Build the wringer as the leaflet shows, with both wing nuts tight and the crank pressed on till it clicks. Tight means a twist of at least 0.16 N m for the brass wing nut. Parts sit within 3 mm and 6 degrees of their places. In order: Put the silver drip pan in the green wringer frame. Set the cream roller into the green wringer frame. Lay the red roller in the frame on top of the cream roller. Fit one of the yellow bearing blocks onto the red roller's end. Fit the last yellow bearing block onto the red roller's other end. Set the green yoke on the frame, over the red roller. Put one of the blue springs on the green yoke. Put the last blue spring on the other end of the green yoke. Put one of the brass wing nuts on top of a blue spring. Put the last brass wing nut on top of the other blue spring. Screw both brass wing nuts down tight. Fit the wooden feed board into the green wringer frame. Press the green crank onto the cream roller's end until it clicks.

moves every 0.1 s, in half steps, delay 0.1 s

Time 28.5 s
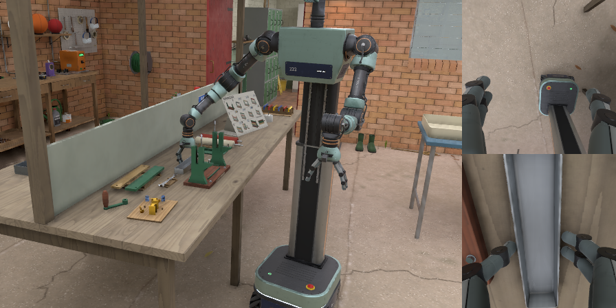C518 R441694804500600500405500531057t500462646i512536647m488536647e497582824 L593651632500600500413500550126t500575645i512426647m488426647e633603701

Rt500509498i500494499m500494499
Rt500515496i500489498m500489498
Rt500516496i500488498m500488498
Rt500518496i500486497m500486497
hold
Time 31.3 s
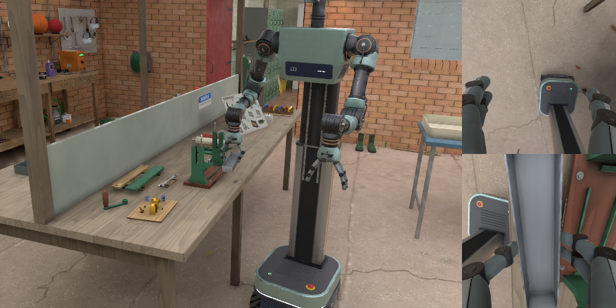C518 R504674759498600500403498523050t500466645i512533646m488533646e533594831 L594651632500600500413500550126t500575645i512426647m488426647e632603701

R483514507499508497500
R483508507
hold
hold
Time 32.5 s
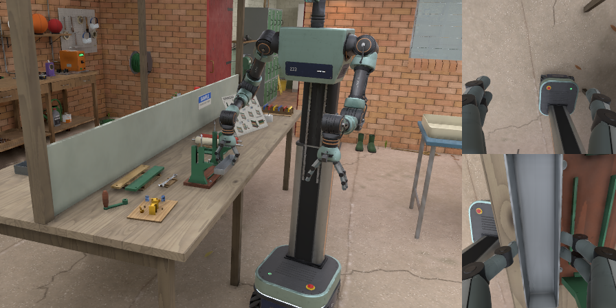C518 R494678763499600500405499532050t500466645i512533646m488533646e524592832 L594651632500600500413500550126t500575645i512426647m488426647e632603700

R434510523
R439510521
R446510519
R455514517
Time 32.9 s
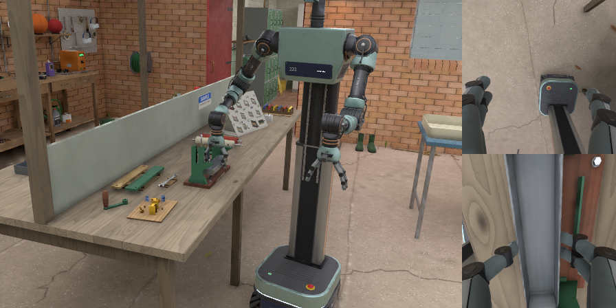C518 R480681767499600500405499531050t500466645i512533646m488533646e513587831 L593651632500600500413500550126t500575645i512426647m488426647e633603700

R471518512
R485524508
R495524503
R501524503
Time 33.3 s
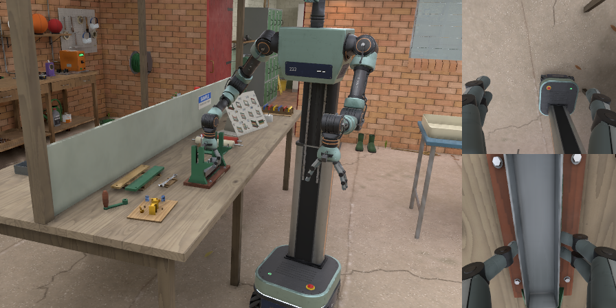C518 R472685770499600500405499531050t500466645i512533646m488533646e510588829 L593651632500600500413500550126t500575645i512426647m488426647e633603700

R502518501
R502510501
hold
R504500501
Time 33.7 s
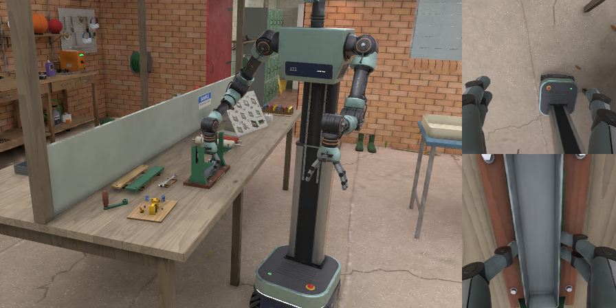C518 R472690770499600500405499531050t500466645i512533646m488533646e512590826 L594651632500600500413500550126t500575645i512426647m488426647e633603701

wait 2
Rt500508499i500493499m500493499
Rt500500501i500499500m500499500
Rt500498500i500501500m500501500
Rt500497500i500503500m500503500
Rt500497499i500504500m500504500
Rt500495500i500506500m500506500
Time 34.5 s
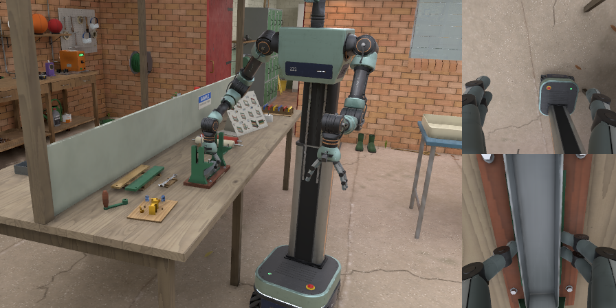C518 R472690770499600500405499531055t500463646i512535647m488535647e512591826 L593651632500600500413500550126t500575645i512426647m488426647e632603700

R502498501
Ri500503500m500503500
hold
Rt500499500
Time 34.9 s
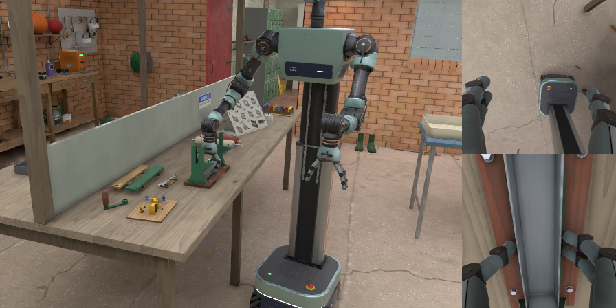C518 R472690770499600500405499531065t500458646i512541647m488541647e512591826 L593651632500600500413500550126t500575645i512426647m488426647e632603700

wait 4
R502492501
R502486501
R501470503
R501450503500498500500
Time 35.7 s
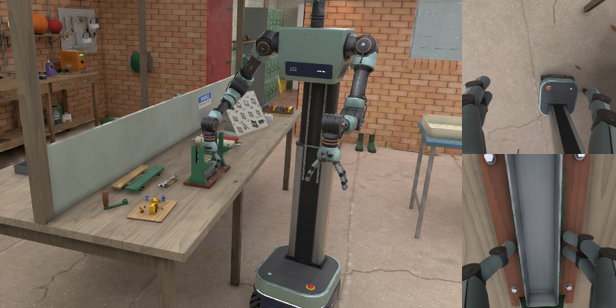C518 R472688770499600500405499531065t500458646i512541647m488541647e512590827 L594651632500600500413500550126t500575645i512426647m488426647e632603700

R496440507500486500500t500502500i500498500m500498500
R491442516500468500500t500508499i500494499m500494499
R482452524500446500500t500503500i500497500m500497500
R473462533500428500500t500510499i500492500m500492500
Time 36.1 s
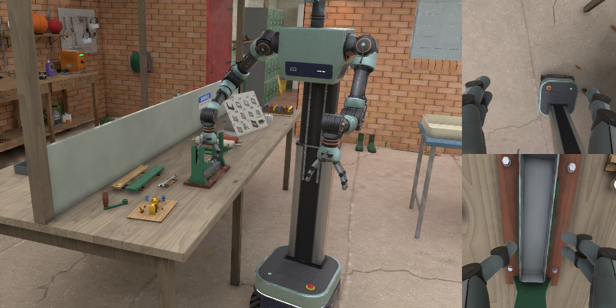C518 R470676772498600500401498514058t500462645i512538646m488538646e504580833 L594651632500600500413500550126t500575645i512426647m488426647e632603700

R464474541501418498500t500498500i500501500m500501500
R455482549501414498500i500502500m500502500
R452490554500414500500
R449494557500412500500
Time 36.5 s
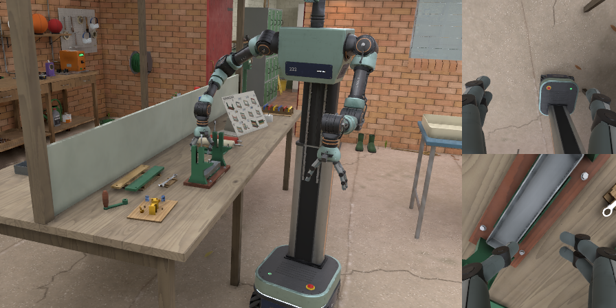C518 R463672780499600499408499462056t500463645i512536646m488536646e492565836 L593651632500600500413500550126t500575645i512426647m488426647e632603700

R449498557500416500500
R449500555502422501500
R452504554501426503500
R450506553500426500500
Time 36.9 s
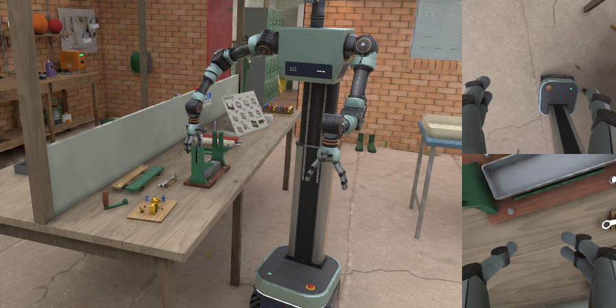C518 R451672792500600500447500415059t500461645i512538646m488538646e487556835 L593651632500600500413500550126t500575645i512426647m488426647e633603700

R452506552500432500500
R465504539500446500500
R479502527502464501500
R492500512501482503500
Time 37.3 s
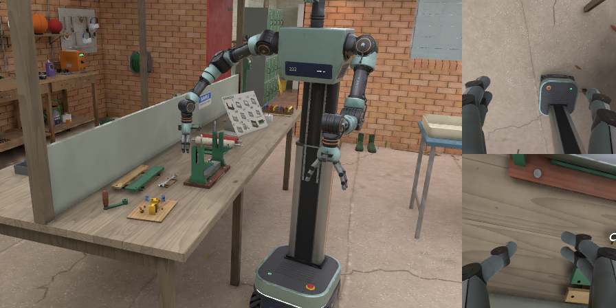C518 R440674803501600499497499400059t500461645i512538646m488538646e487558835 L593651632500600500413500550126t500575645i512426647m488426647e633603700

hold
R502496501
R502496501500500500500
hold
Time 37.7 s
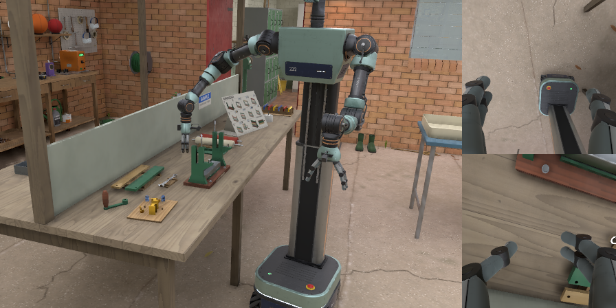C518 R439674804500600500502500400059t500461645i512538646m488538646e487559835 L594651632500600500413500550126t500575645i512426647m488426647e633603700

hold
hold
B493498494
B481494483
B468490471
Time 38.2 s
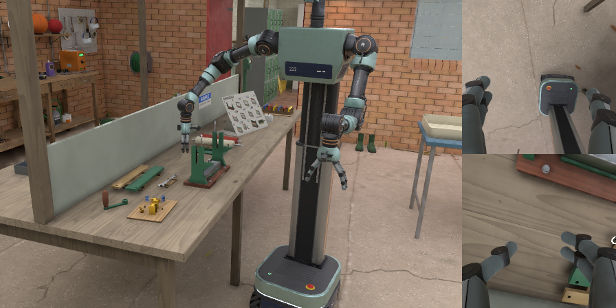C518 R439674804500600500501500400059t500461645i512538646m488538646e488559836 L593651632500600500413500550126t500575645i512426647m488426647e632603701

B456487461
B448485454
B444484451
B441483449
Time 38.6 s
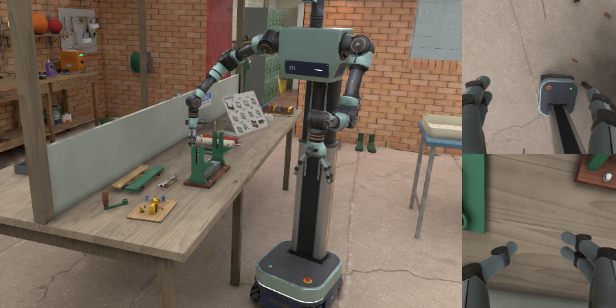C518 R447674835500600500492500400059t500461645i512538646m488538646e500558866 L584651649500600500418500558126t500575645i512426647m488426647e629604717

B445484451
B449486454
B459489463
B470492472
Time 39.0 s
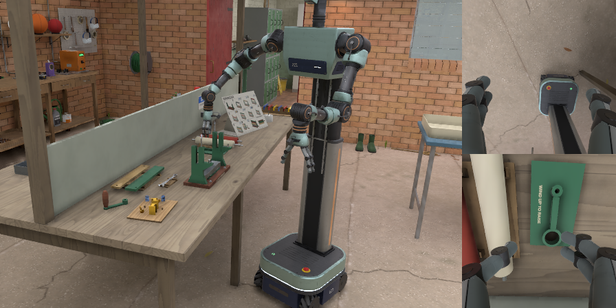C518 R468674890500600499475499403059t500461645i512538646m488538646e522559906 L571651683500600500429500571126t500575645i512426647m488426647e627603738

B480497481
hold
hold
hold
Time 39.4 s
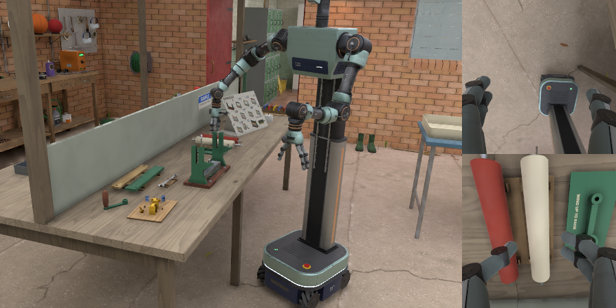C518 R477673904500600500470500405059t500461645i512538646m488538646e533559919 L569652691500600501433499575126t500575645i512426647m488426647e628604748

hold
hold
hold
hold
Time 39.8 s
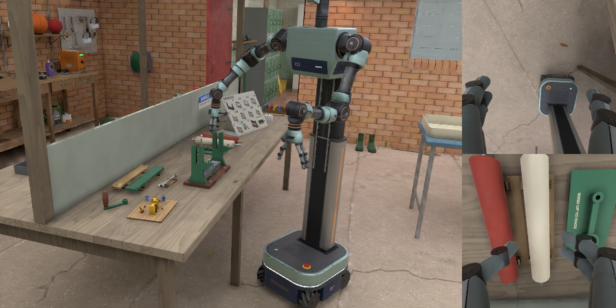C518 R476673904500600500470500405059t500461645i512538646m488538646e532559919 L568651692500600500433500574126t500575645i512426647m488426647e628604748

hold
hold
hold
R496530505 L499500502
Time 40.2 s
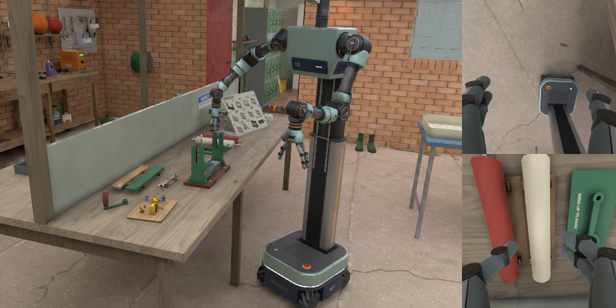C518 R477673905500600500470500405059t500461645i512538646m488538646e532559919 L569651692500600500433500574126t500575645i512426647m488426647e628604748

R496558507
R498572506500502500500
R499568504
R499554502
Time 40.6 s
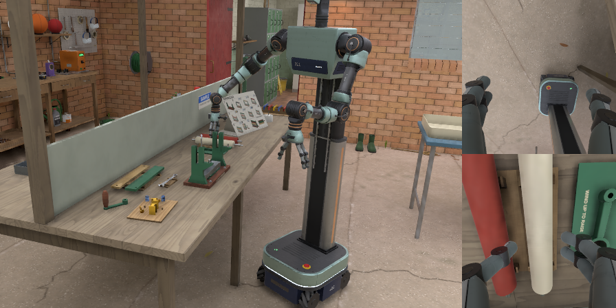C518 R476683905500600500469500405059t500461645i512538646m488538646e536572913 L569651692500600500433500574126t500575645i512426647m488426647e628604748

R499542502
R499528504
R501518504 L501500504
R501510504
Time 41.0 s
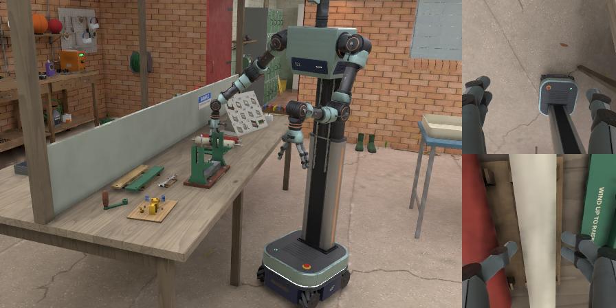C518 R476691905500600500469500405059t500461645i512538646m488538646e536581905 L569651692500600500433500574126t500575645i512426647m488426647e628604748

hold
hold
Rt500508500i500492500m500492500
Rt500512500i500488500m500488500
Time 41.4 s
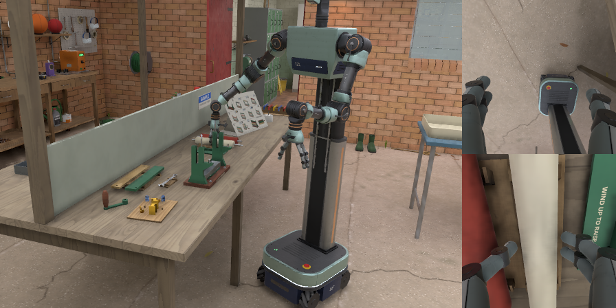C518 R476692905500600500469500405059t500461645i512538646m488538646e536582904 L569651692500600500433500574126t500575645i512426647m488426647e628604748

Rt500508500i500493500m500493500
Rt500511498i500492499m500492499
Rt500526490i500480494m500480494
Rt500540480i500468488m500468488
Rt500541478i500466486m500466486
Rt500542478i500464486m500464486
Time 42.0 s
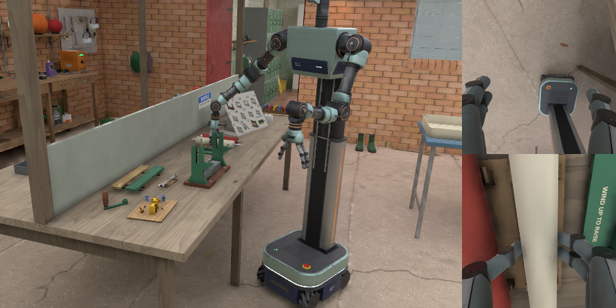C518 R476692905500600500469500405041t500472644i512530646m488530646e536582904 L569651692500600500433500574126t500575645i512426647m488426647e628604748

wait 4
R496506505
hold
R496506505
hold
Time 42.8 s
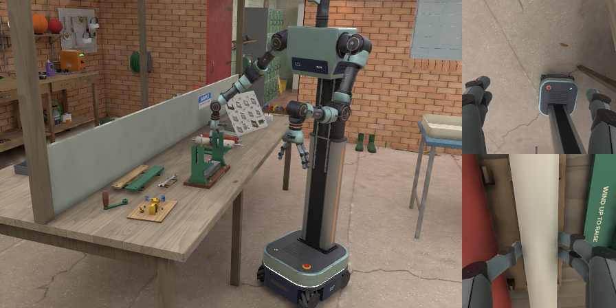C518 R476692905500600500469500405041t500472644i512530646m488530646e536582904 L569651692500600500433500574126t500575645i512426647m488426647e628604748

hold
R496492507
R496476505
R495450496500496500500
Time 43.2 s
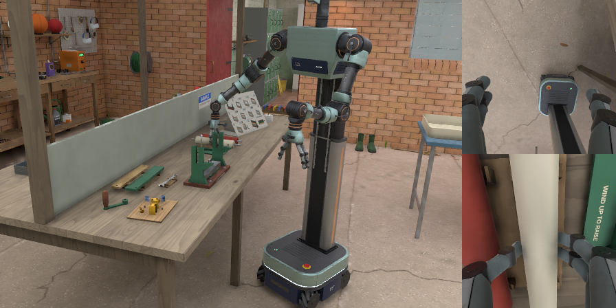C518 R476691905500600500469500405041t500472644i512530646m488530646e536582904 L569651692500600500433500574126t500575645i512426647m488426647e628604748

R495426482500490500500
R494422452502480501500
R492430426504472501500
R487436414505466504500
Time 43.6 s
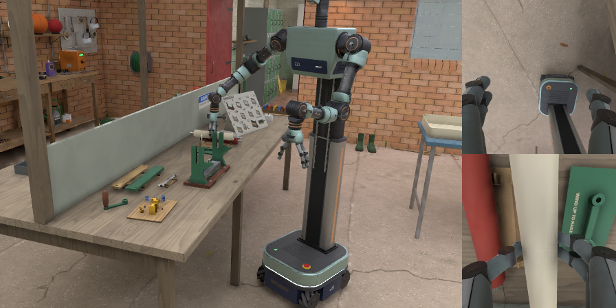C518 R474679900499600501477501403041t500472644i512530646m488530646e535569914 L569650692500600500433500574126t500575645i512426647m488426647e628604748

R484438411505462504500
R482436409506462502500
R483436413506464502500
R486436412505462504500
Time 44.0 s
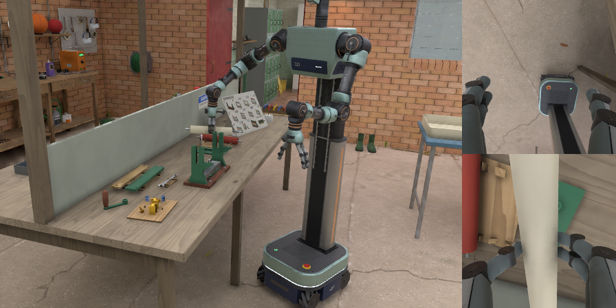C518 R470664877496600506507507400041t500472644i512530646m488530646e530563915 L569651692500600500433500574126t500575645i512426647m488426647e628604748

R488436412505462504500
R488438410505464504500
R488440410503464503500
R488442410503466503500
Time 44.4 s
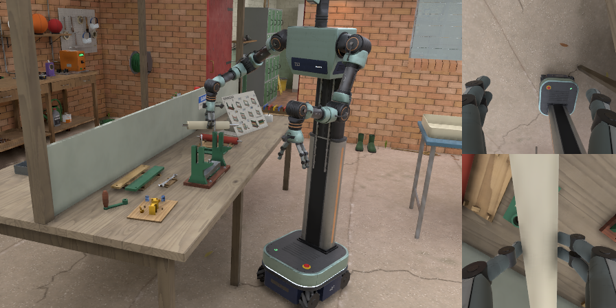C518 R467651857491599509534512407041t500472644i512530646m488530646e528569910 L569651692500600500433500574126t500575645i512426647m488426647e628604748

R491444407505466504500
R494444404505466504500
R494446406505466504500
R494448406503466503500
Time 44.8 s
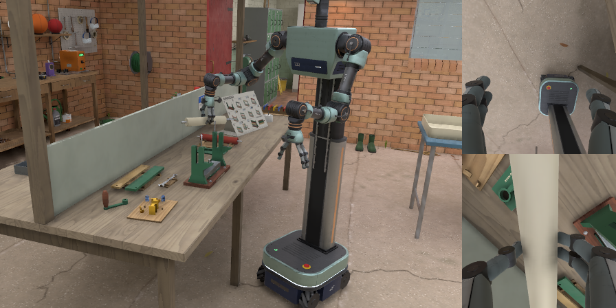C518 R464640836486599510557516419041t500472644i512530646m488530646e528585894 L569651692500600500433500574126t500575645i512426647m488426647e628604748

R496448406503466503500
R495448408503468505500
R494448406502468507500
R498452407504468508500
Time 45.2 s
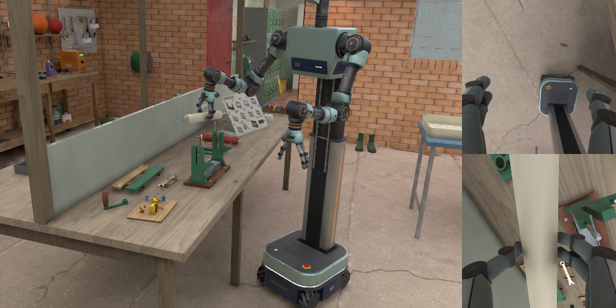C518 R463629814481598509575520437041t500472644i512530646m488530646e528596869 L569651692500600500433500574126t500575645i512426647m488426647e628604748

R503456404504468508500
R510470407505472506500
R518484407503476503500
R530496403504478501500
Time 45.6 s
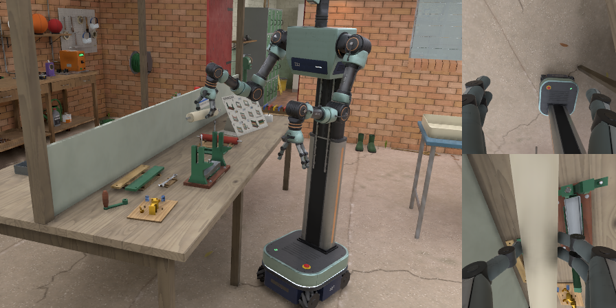C518 R464622792475597507586525456041t500472644i512530646m488530646e531598844 L569651692500600500433500574126t500575645i512426647m488426647e628604748

R535506408506482500500
R533516422505486497500
R524520445503492499500
R514512475500496500500
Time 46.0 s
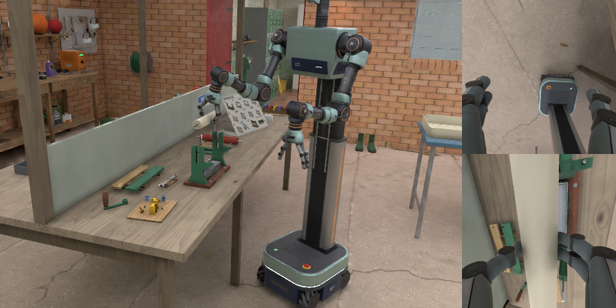C518 R470624773475597508591526468041t500472644i512530646m488530646e539596823 L569651692500600500433500574126t500575645i512426647m488426647e628604748

R505502497
hold
hold
R502504507
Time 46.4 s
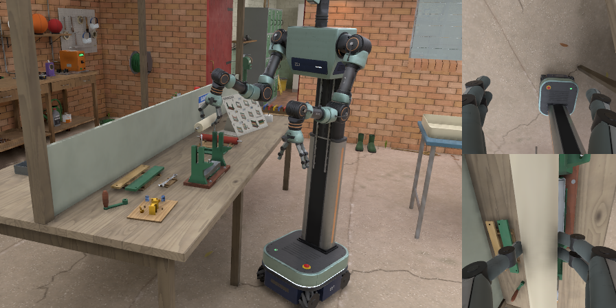C518 R471626770475597508592526470041t500472644i512530646m488530646e541596820 L569651692500600500433500574126t500575645i512426647m488426647e628604748

R505516506503502499500
R505534506
R505548506
R504560508
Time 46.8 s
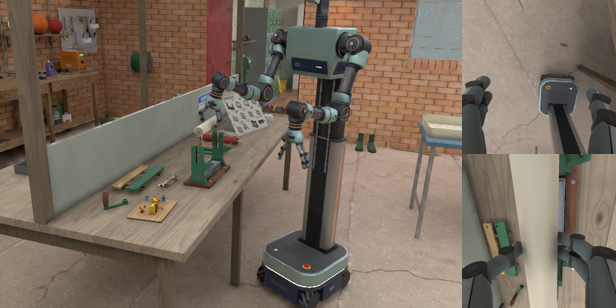C518 R471632770476597509592526469041t500472644i512530646m488530646e542596820 L569651692500600500433500574126t500575645i512426647m488426647e628604748

R502558507
R502552507
R503546505
R503536503
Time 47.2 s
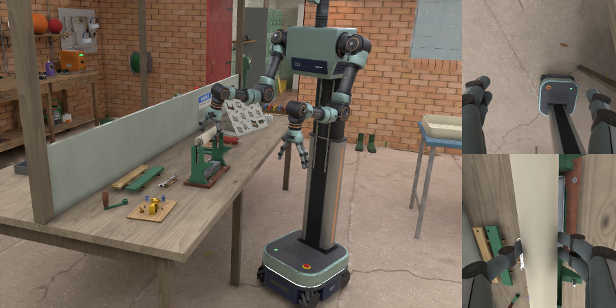C518 R471644770476597509592526469041t500472644i512530646m488530646e544598823 L569651692500600500433500574126t500575645i512426647m488426647e628604748

R503534503
R503534505
R500538506
R500534506t500541479i500463485m500463485
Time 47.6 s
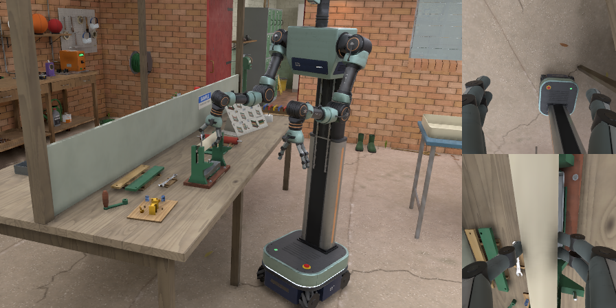C518 R472654770476597509592526469041t500472644i512530646m488530646e544598823 L569651692500600500433500574126t500575645i512426647m488426647e628604748

R500530506
R502532507
R502534507
R501532504
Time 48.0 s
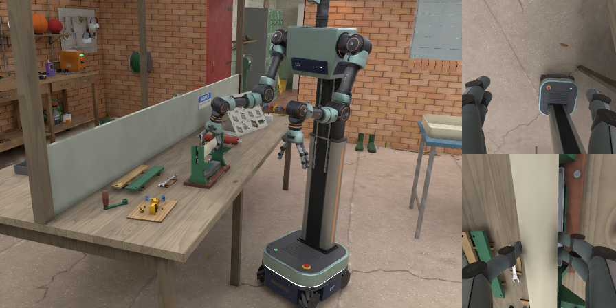C518 R472662770476597509592526469041t500472644i512530646m488530646e544598824 L569651692500600500433500574126t500575645i512426647m488426647e628604748

R500528506
R502518507
R502510507
hold
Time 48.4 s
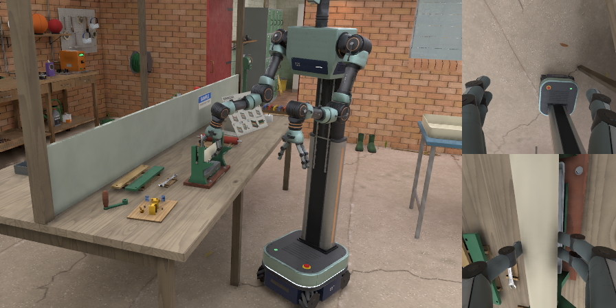C518 R472668770476597509592526469041t500472644i512530646m488530646e543598823 L569651692500600500433500574126t500575645i512426647m488426647e628604748

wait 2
R500500506t500522493i500480495m500480495
Rt500501500i500499500m500499500
Rt500499500i500501500m500501500
Rt500497500i500502500m500502500
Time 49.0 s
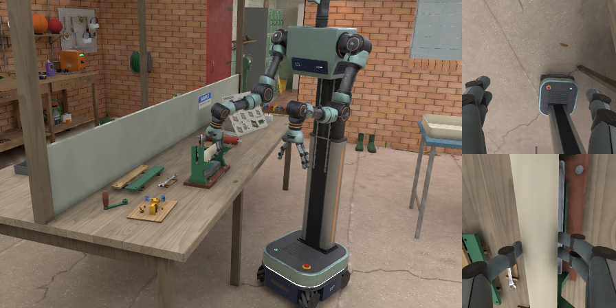C518 R472669770476597509592526469041t500472644i512530646m488530646e543598823 L569651692500600500433500574126t500575645i512426647m488426647e628604748

Rt500497500i500502500m500502500
Rt500494500i500504500m500504500
Rt500494501i500504500m500504500
hold
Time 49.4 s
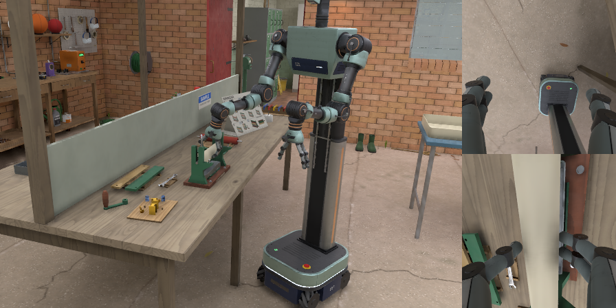C518 R471669770476597509592526469050t500467645i512535647m488535647e542598823 L569651692500600500433500574126t500575645i512426647m488426647e628604748

Rt500497501i500501500m500501500
hold
hold
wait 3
R503496503
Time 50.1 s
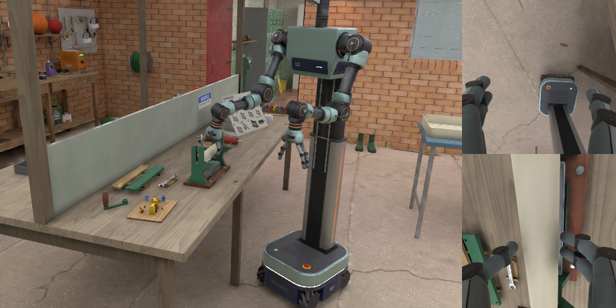C518 R471669770476597509592526469057t500462646i512537647m488537647e542598823 L569651692500600500433500574126t500575645i512426647m488426647e628604748

R505490504
R508478502
R512458502
R513452500
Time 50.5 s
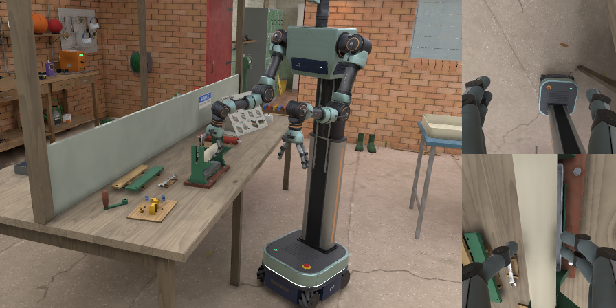C518 R473665770476597509592526469057t500462646i512537647m488537647e544598823 L569651692500600500433500574126t500575645i512426647m488426647e628604748

R510462501
R505478504
R503492503
hold
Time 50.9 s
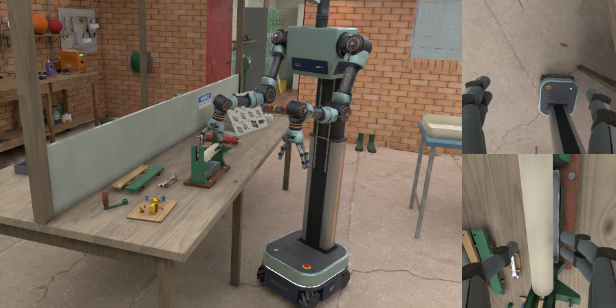C518 R474658769476597509592526469057t500462646i512537647m488537647e546599823 L569651692500600500433500574126t500575645i512426647m488426647e628604748

R501500504
hold
R499496510500504500500t500498500i500502500m500501500
R498490518500510500500
R494478532500520500500
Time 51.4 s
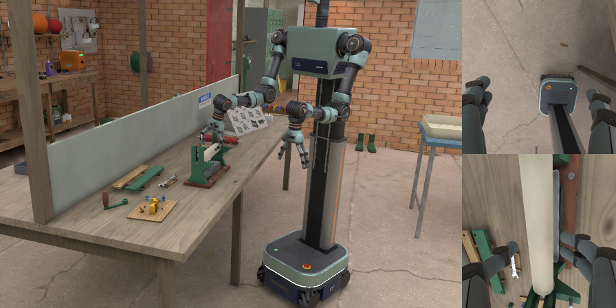C518 R474657769476597509591526469057t500462646i512537647m488537647e546599823 L569651692500600500433500574126t500575645i512426647m488426647e628604748

R488462546500534500500m500501500
R482450564502548501500
R478444577502558501500
R477452587501560503500
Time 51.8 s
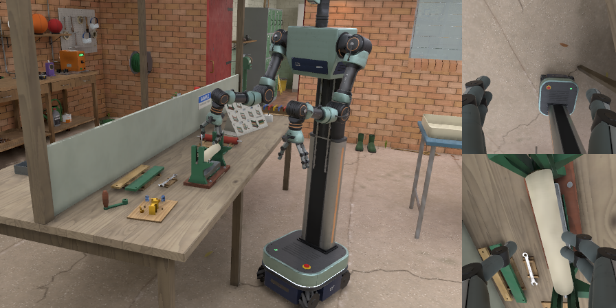C518 R472649778479596516581526447060t500461646i512539647m488538646e543600827 L569651692500600500433500574126t500575645i512426647m488426647e628604748

R475466595501560503500
R473484600502560501500
R472500604503558499500
R472510609503556499500
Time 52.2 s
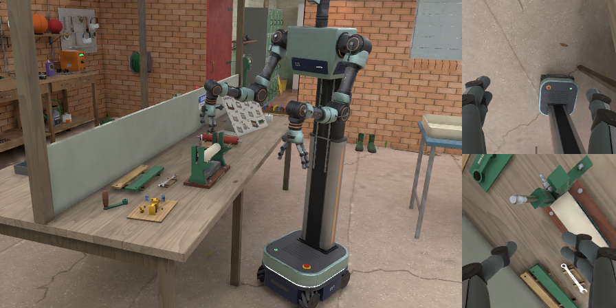C518 R466641797486596525549528418060t500461646i512539647m488538646e535599838 L569651692500600500433500574126t500575645i512426647m488426647e628604748

R475514607502554501500
R479518609501550503500
R488522607502544501500
R498526606502534501500
